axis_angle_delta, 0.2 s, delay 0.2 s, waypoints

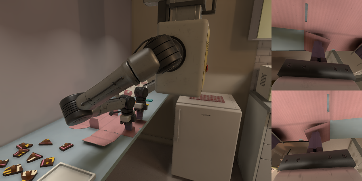R 295 -181 899, 0 16 -99, 1 -99 -16, 0. L 293 -16 897, 0 -15 -99, 1 -99 15, 0. Base. Camera -111 760 1347, 41 -88 -24, -91 -42 0

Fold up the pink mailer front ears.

right position: -0.1 0.6 -1.4; rotation: -1.00 -0.02 0.01 4.0; gripper: 0.0
left position: -0.1 -0.7 -1.2; rotation: 1.00 -0.02 0.00 3.5
base: 0.0 0.0 0.0
